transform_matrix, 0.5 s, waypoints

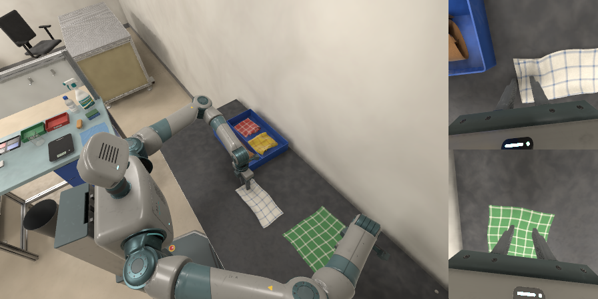R 734 -365 118, 0 0 -100, -98 -18 0, 49. L 522 139 14, 2 -6 -100, 22 -97 6, 36. Base. Camera 320 -497 1150, 12 63 -77, 93 -35 -13
right matrix: 0.181 -0.984 0.002 0.734 -0.984 -0.181 0.000 -0.365 0.000 -0.002 -1.000 0.118; gripper: 0.049
left matrix: 0.975 0.223 0.017 0.522 0.224 -0.973 -0.055 0.139 0.005 0.058 -0.998 0.014; gripper: 0.036
base: 0.000 0.000 0.000

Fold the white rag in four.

right matrix: 0.181 -0.984 0.001 0.734 -0.984 -0.181 0.000 -0.365 0.000 -0.001 -1.000 0.119
left matrix: 0.976 0.216 0.020 0.523 0.217 -0.974 -0.066 0.133 0.005 0.068 -0.998 0.012; gripper: 0.026
